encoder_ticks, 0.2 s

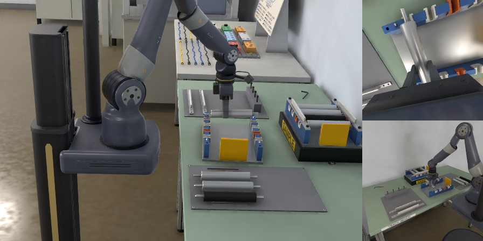R joints -28 30 102 -3 44 34, 412 183 80, 6 -1 -100, -7 -100 0, 29. Torso joints 523. Base. Camera 181 -1448 756, 4 92 -40, 100 -3 4
1724,2394,3213,2015,2552,2441,29,523,0,0,2048

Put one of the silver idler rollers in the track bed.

1723,2394,3222,2014,2535,2442,0,523,0,0,2048
